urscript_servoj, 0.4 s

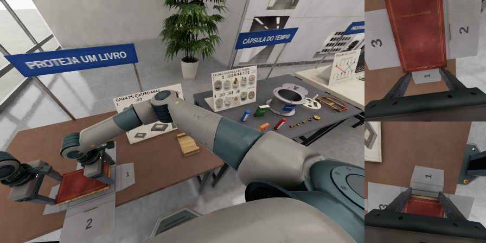R joints 79 -15 -102 81 -99 82 8, 461 222 69, 0 -5 -100, -100 2 0, 89. L joints 77 74 -100 117 -106 74 -45, 463 452 70, 0 5 -100, -100 2 0, 91. Torso joints 765. Base. Camera 129 -24 689, 63 -24 -74, -36 -93 0
servoj([1.3758, -0.2569, -1.7759, 1.4060, -1.7288, 1.4361, 0.1448]) # right
rq_move(77) # right
servoj([1.3500, 1.2903, -1.7455, 2.0441, -1.8484, 1.2908, -0.7819]) # left
rq_move(74) # left
set_torso([0.765])
set_base([0.000, 0.000, 0.0000])

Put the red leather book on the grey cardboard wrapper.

servoj([1.3067, -0.2705, -1.8253, 1.3502, -1.7844, 1.3673, 0.1294]) # right
rq_move(78) # right
servoj([1.2618, 1.2428, -1.7675, 1.9974, -1.9066, 1.1945, -0.7610]) # left
rq_move(76) # left
set_base([0.000, 0.000, 0.0001])
